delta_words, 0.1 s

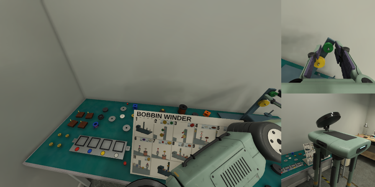R 722 303 400, 14 0 99, 86 -50 -13, 41. Base. Camera 554, 0 58 81, 100 0 0

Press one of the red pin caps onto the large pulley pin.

R left 9 near 23 tipnear 1 close 15 B500500500
